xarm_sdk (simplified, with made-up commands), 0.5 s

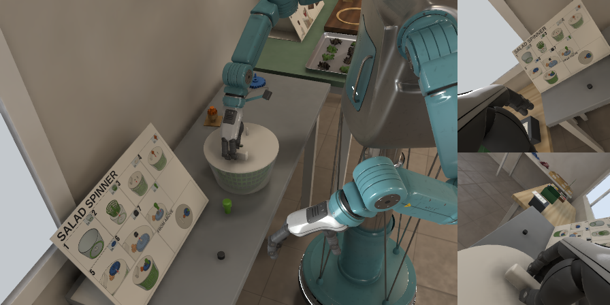R 462 108 142, -3 -4 -100, 32 94 -4, 11, tips 15 35 124, 23 60 125, 6 61 124. L 297 551 287, 0 0 -100, -100 0 0, 96, tips 15 12 123, 21 -106 124, 4 -106 125. Base. Camera 371 1077 1006, 8 -74 -66, -100 -6 -6
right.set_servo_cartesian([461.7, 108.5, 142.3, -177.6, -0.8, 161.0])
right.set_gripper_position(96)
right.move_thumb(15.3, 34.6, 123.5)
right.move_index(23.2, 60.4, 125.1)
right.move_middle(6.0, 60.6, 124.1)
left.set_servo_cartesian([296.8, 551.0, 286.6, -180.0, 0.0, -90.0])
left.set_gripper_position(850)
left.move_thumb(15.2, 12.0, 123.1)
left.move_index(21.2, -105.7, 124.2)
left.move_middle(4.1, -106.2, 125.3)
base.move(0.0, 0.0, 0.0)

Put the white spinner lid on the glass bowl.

right.set_servo_cartesian([460.7, 107.8, 142.3, -177.4, -0.8, 161.0])
right.set_gripper_position(196)
right.move_thumb(15.4, 27.0, 123.8)
right.move_index(23.3, 67.7, 125.3)
right.move_middle(6.0, 67.8, 124.3)
left.set_servo_cartesian([296.9, 550.8, 286.6, -180.0, 0.0, -90.0])
base.move(-0.2, 0.1, 0.0)
